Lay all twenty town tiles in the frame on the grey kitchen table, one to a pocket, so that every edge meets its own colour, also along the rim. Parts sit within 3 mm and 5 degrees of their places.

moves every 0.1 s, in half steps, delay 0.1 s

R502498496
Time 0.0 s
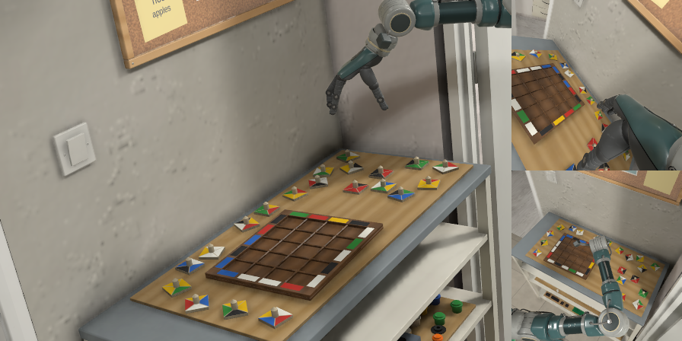C522 R533644681500600499403501526096t515488623i521606624m504606625r487607622l472604602e639605678

hold
Ri501500500r500489501l500498501
Ri502500500m501500500r500458494l502476507
Rm502500500r502436467l506446496
Rm502500500r503448447l507438468
Ri501500500r502475456l504462454
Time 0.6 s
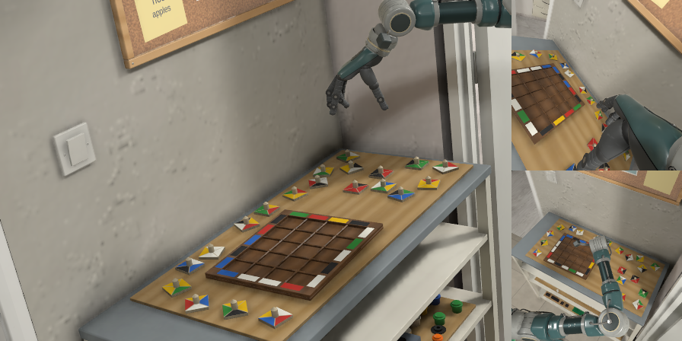C522 R533644681500600499403501526096t515488623i523605624m505606625r488551604l476564606e639605678

Rl502488462
Rl500500484
Rr500501495l501500494
R502500499l500500498
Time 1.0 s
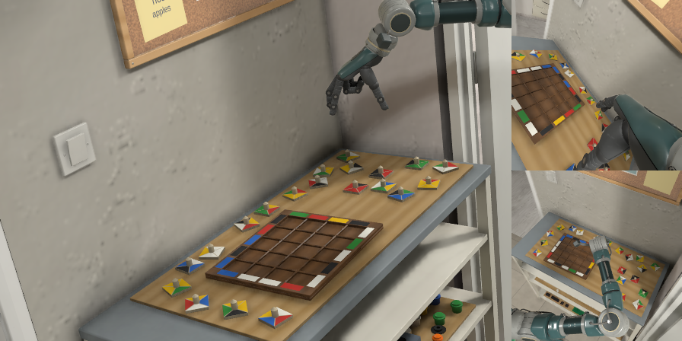C522 R533644681500600499403500526096t515488623i524605624m506606625r490539571l479539562e639605678

R504502502498502501500
R506508508
R509514511494504502500
R511520514492506503500e513534507
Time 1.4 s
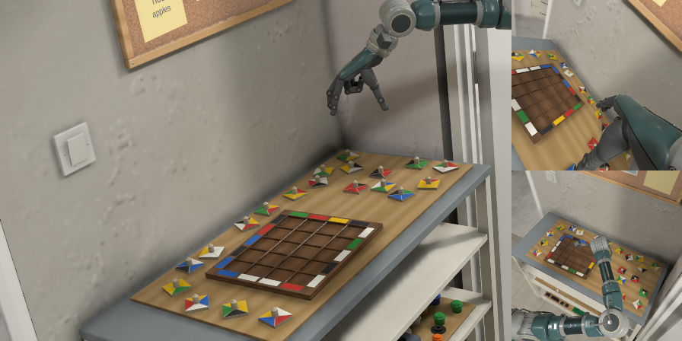C522 R534645682500600498404500527096t515488623i524605624m506606625r490540566l478539560e639607679

R512528516490508503500e519542508
R511536514488508504500e513554510
R507544512484506505500e511566511
R499552506484504505500e504576512
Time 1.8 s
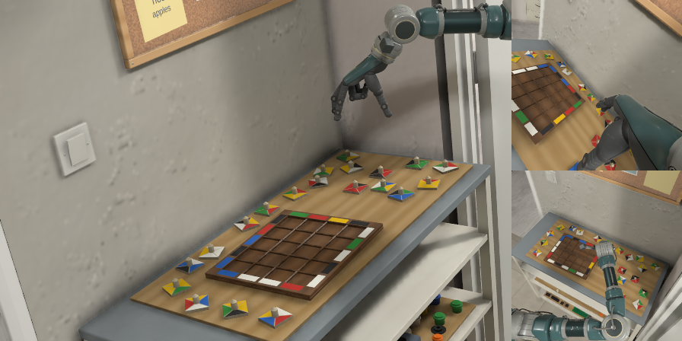C522 R535651685497600491405500531096t515488623i524605624m506606625r490540566l478539560e642615680

R491558495481504505500e494580512
R478564479480500503500
R464564464480496503500e469586509
R452564449482492504500e455582505
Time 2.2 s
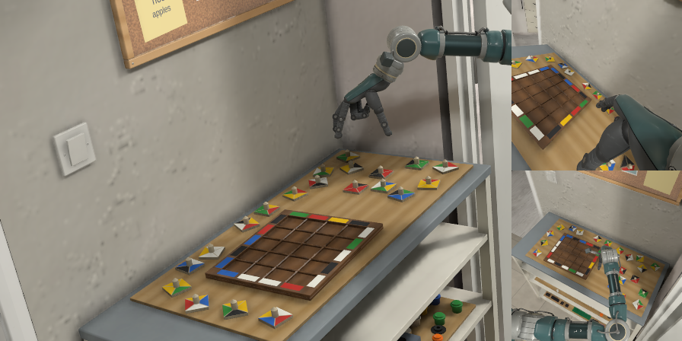C522 R532665683494597476405502532096t515488623i524605624m506606625r490540566l478539560e639636683

R439556431484488505500e443572502
R431552412485484504500e428568498
R423540395487478503500e417560494
R418528379492474503500e403550490
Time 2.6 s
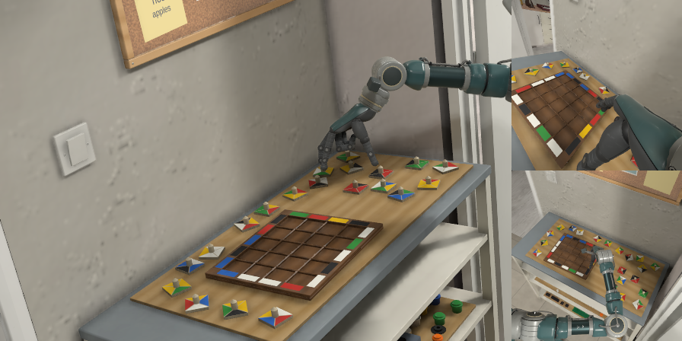C522 R521675669494593465403503524096t515488623i524605624m506606625r490540566l478539560e629648683

R416516367495472504500e394534484
R420504362501470504500e390518480
R427494359507468505500e389504475
R436486357511468504500e391490471
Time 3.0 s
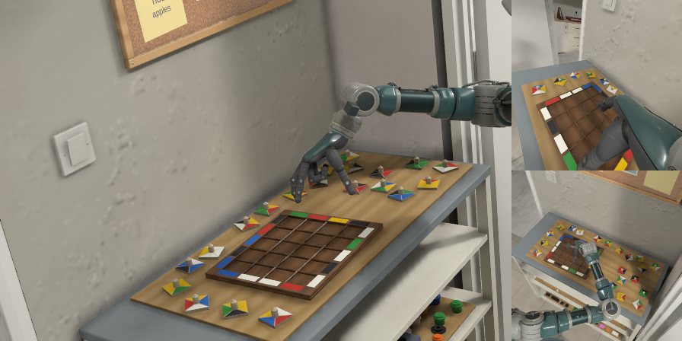C522 R502679639501592462400501501096t515488623i524605624m506606625r490540566l478539560e601655678

R447480361515470506500e396478467
R456478369518472506500e403468464
R465478380521472507500e412460462
R473478394522474506500e422456462
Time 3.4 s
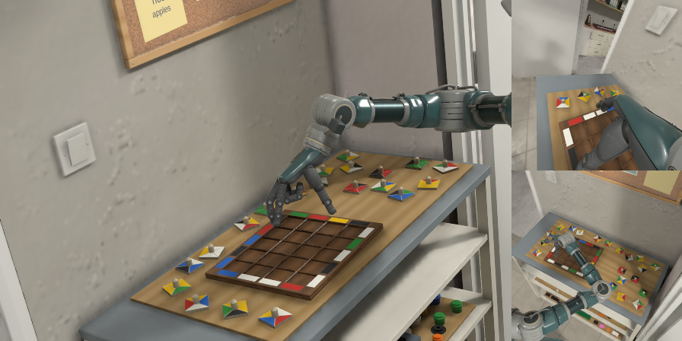C522 R491675611505596473402499479096t515488623i524605624m506606625r490540566l478539560e580649671

R480480406523478507500e433454463
R486482420521482507500e446456466
R489484435521484507500e455460469
R493488449518486506500e462462471
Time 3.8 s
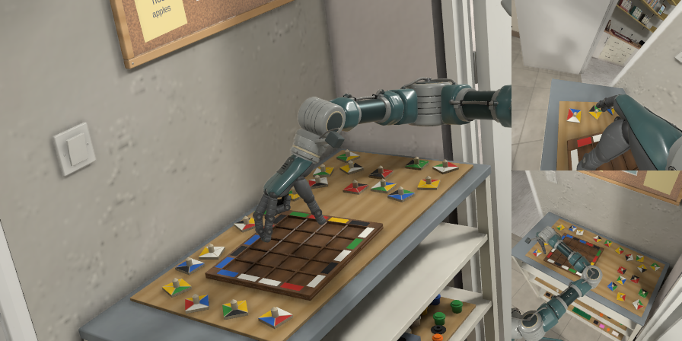C522 R487671594503599490407499464096t515488623i524605624m506606625r490540566l478539560e567639663

R495490461514490505500e472468477
R498492471510494503500e483482485
R499494483507496502500e490492490
Re496494498
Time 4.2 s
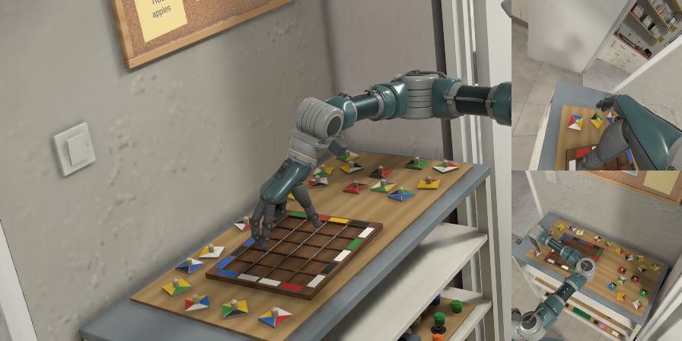C522 R486670587500600500409500458096t515488623i524605624m506606625r490540566l478539560e563635659

hold
hold
hold
hold
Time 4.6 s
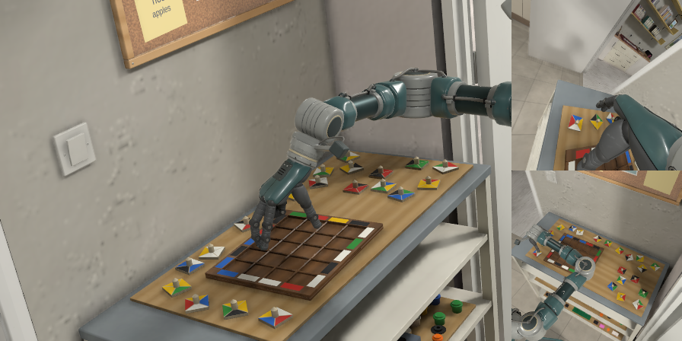C522 R486670587500600500410500457096t515488623i524605624m506606625r490540566l478539560e563634659

hold
R502498496
R503498495
hold
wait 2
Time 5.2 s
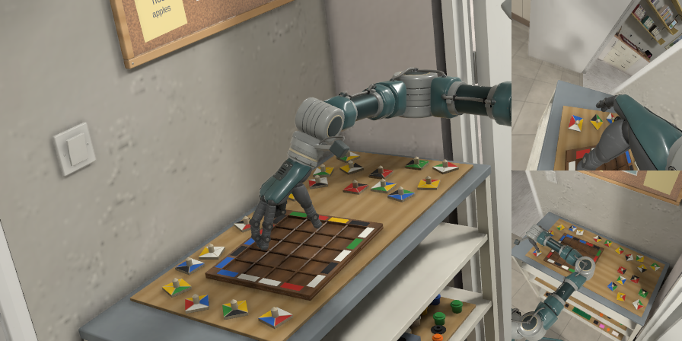C522 R486670587500600500410500457096t515488623i524605624m506606625r490540566l478539560e563634659

B502500500
B509501500
B521501500
B532502500
B541502500
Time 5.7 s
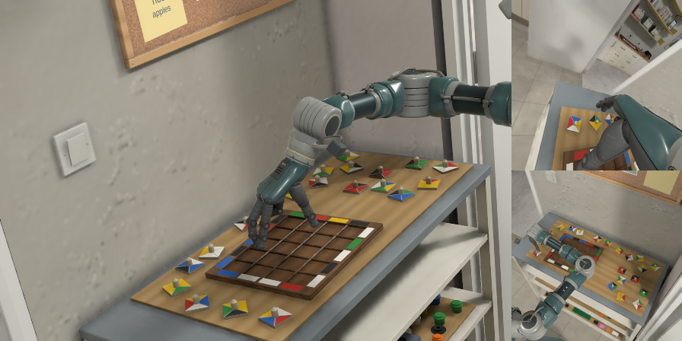C522 R482669587500600500410500457096t515488623i524605624m506606625r490540566l478539560e556634660

B545503500
B546503500
B543502500
B538502500
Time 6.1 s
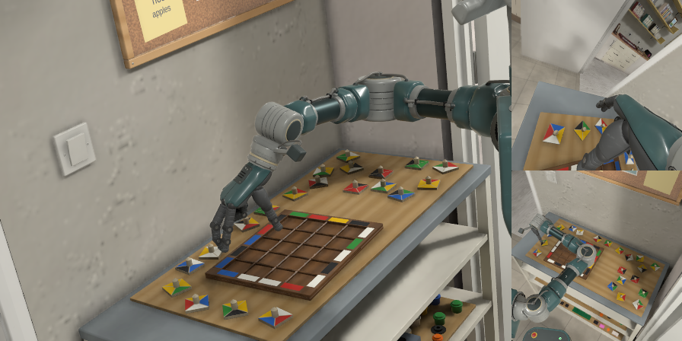C522 R465670591500600500410500457096t515488623i524605624m506606625r490540566l478539560e542634663

B529501500
B518501499
hold
hold
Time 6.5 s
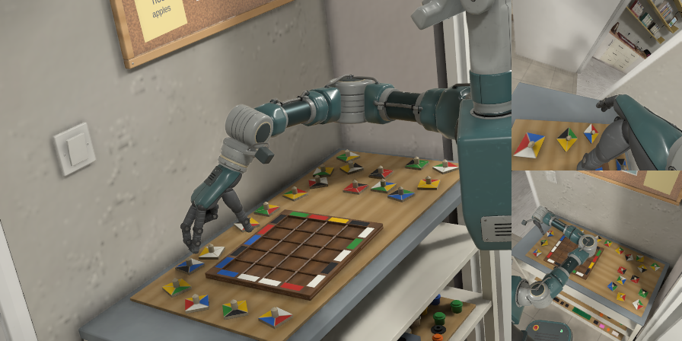C522 R452670594500600500410500457096t515488623i524605624m506606625r490540566l478539560e529634666

hold
hold
hold
hold
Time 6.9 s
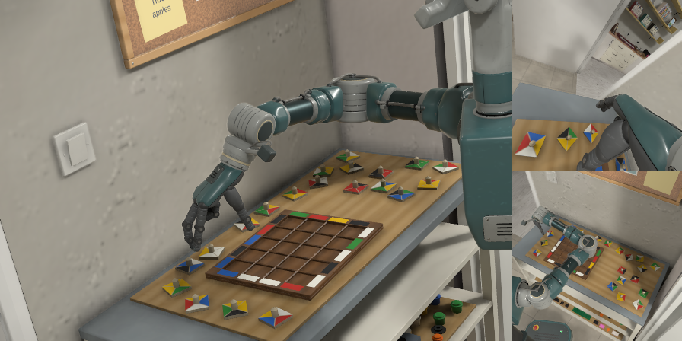C522 R453669594500600500409500458096t515488623i524605624m506606625r490540566l478539560e530634666

hold
hold
hold
R500512497i500498501
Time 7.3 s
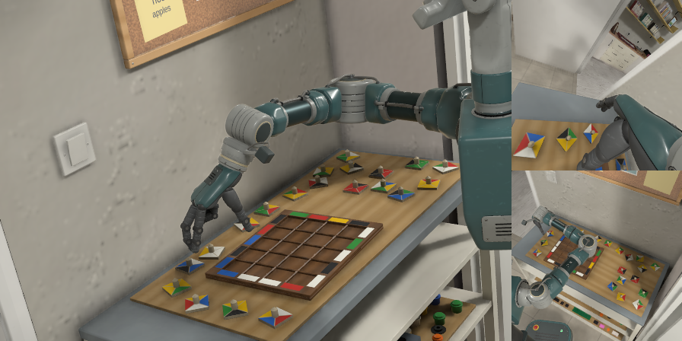C522 R453670594500600500409500457096t515488623i524605624m506606625r490540566l478539560e529634666

R499578496t500505501i500492501m500495500
R499646496
R500670497t500504501m500495500e508582497
R500646497t500507501i500496500m500495500e509568495
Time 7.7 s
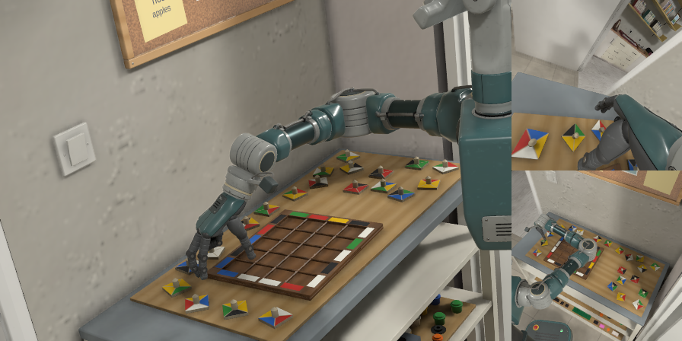C522 R452693593501600500409501458092t515492624i524597625m506602625r490540566l478539560e530646666

R502592496t500506500i500495500m500495500e506544495
R503544498t500505500m500495500e503522498
R502510499t500503500i500496500m500495500
Rt500505500i500496500m500495500
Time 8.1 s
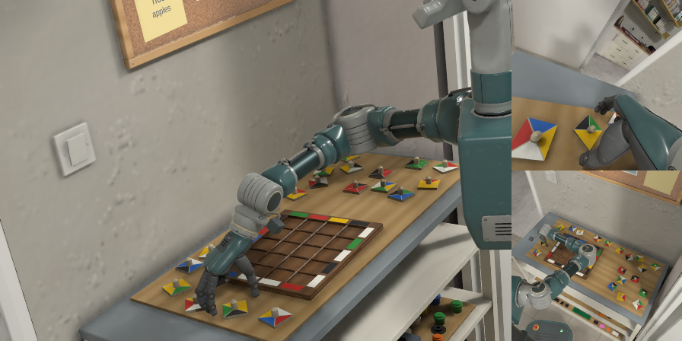C522 R452706593500600500409500457080t515499624i524592625m506595625r490540566l478539560e531652665

R500498497i500495500m500495500
Rt500504500i500496500m500495500
Rt500504500i500495500m500495500
Rt500504500i500495500m500495500
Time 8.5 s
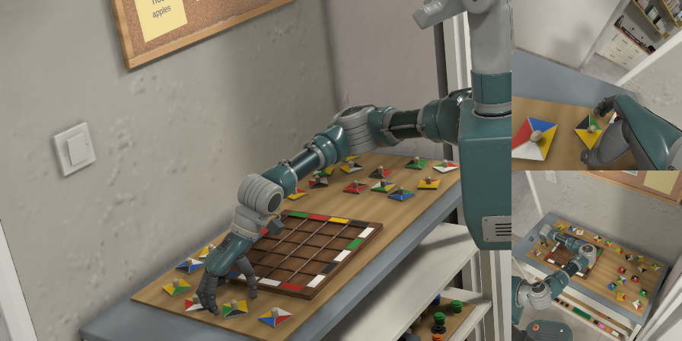C522 R452706593500600500409500458069t515504625i523587625m506589625r490540566l478539560e531652665

Rt500504500i500495500m500495500
Rt500504500i500495500m500495500
Rt500504500i500495500m500495500
Rt500504500i500495500m500495500
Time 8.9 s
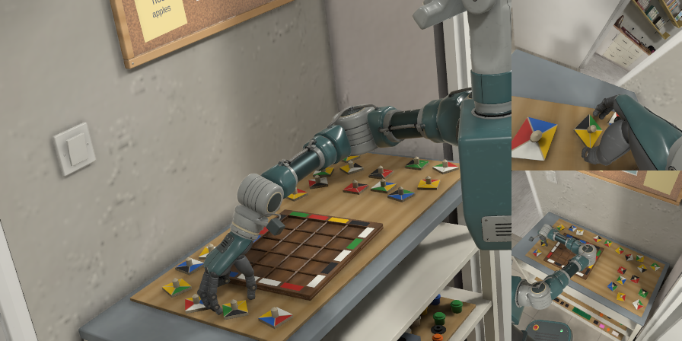C522 R452706593500600500409500458058t515509625i523580625m506583625r490540566l478539560e531652665

Rt500504500i500495500m500495500
Rt500504500i500495500m500495500
R502496499t500504500i500495500m500495500
R503480500t500504500i500495500m501495500
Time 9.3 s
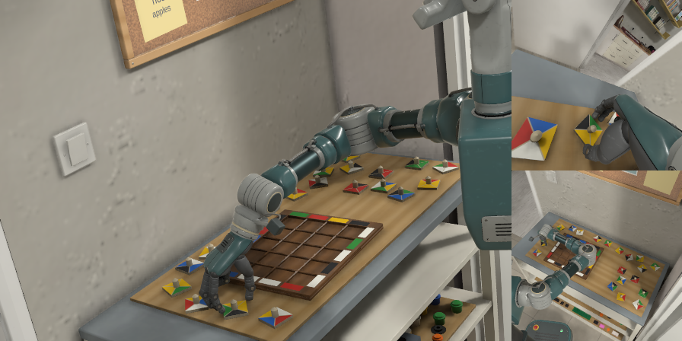C522 R452706593500600500409500458048t515513625i523575626m506578625r490540566l478539560e531652665

R505462503t500504500i500495500m501495500
R513450520500506500500t500505500i500495500m500495500
R525450539500512500500t500505500i500495500m500495500
R538458564500518500500t500505500i500495500m500495500
